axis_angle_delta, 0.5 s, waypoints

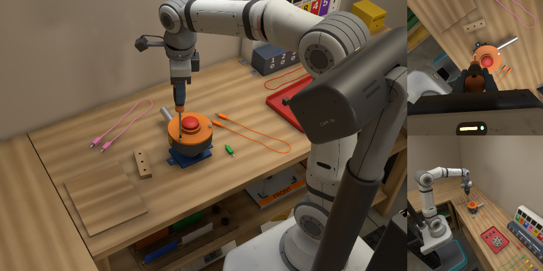R 481 122 1121, 0 0 -100, 88 -47 0, 31. Base. Camera -334 593 1920, 59 -39 -71, -53 -84 2

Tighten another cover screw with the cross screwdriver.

position: 0.2 0.0 0.6; rotation: -0.01 0.00 1.00 46.6; gripper: 2.2
base: 0.0 0.0 0.0
